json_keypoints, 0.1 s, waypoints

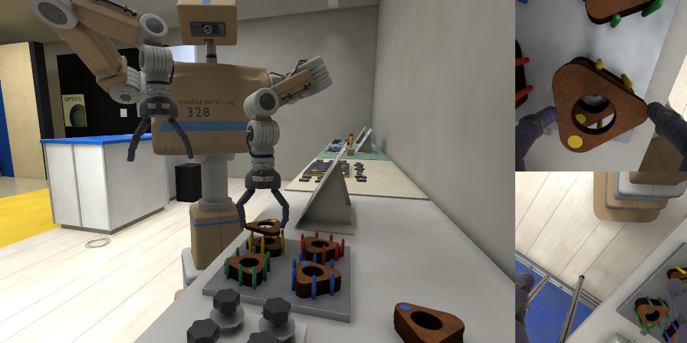R 276 -188 268, 0 0 -100, 0 100 0, 126, tips 0 -74 146, 0 74 147. L 382 55 89, 0 0 -100, -36 -93 0, 87, tips 0 53 146, 0 -50 147. Base. Camera 1074 -196 352, -93 32 -17, 32 95 0
{"right": {"points": [276.5, -187.6, 387.6, 276.2, -260.6, 267.5, 276.2, -114.5, 267.6], "thumb": [0.0, -74.4, 146.1], "index": [0.0, 73.7, 146.7]}, "left": {"points": [382.0, 55.0, 208.7, 362.9, 5.5, 88.6, 401.4, 104.9, 88.8], "thumb": [0.0, 53.0, 146.3], "index": [0.0, -50.2, 146.6]}, "base": [0.0, 0.0, 0.000]}

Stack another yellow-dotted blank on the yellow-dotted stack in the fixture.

{"right": {"points": [276.3, -187.4, 387.5, 276.1, -260.5, 267.6, 276.1, -114.4, 267.5], "index": [0.0, 73.6, 146.8]}, "left": {"points": [382.2, 58.8, 183.2, 365.7, 16.1, 63.0, 399.1, 102.3, 63.4], "thumb": [0.0, 32.4, 145.4], "index": [0.0, -20.0, 143.4]}, "base": [-0.1, 0.1, 0.001]}
